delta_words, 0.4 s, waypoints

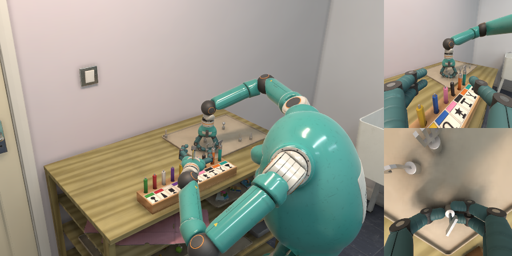R 96 970 1689, 0 100 -1, 100 0 -8, 7, tips 0 -12 128, 12 12 130, -12 12 130. L 43 792 1378, 16 5 99, 98 7 -16, 80, tips 0 49 146, 12 -48 147, -12 -48 147. Base. Camera 977, 1 45 89, 100 -3 0

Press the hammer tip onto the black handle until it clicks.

R up 7 close 7t500504498i500496498m500496499 L right 0 open 1t500500500i500500500m500500500 B500500500
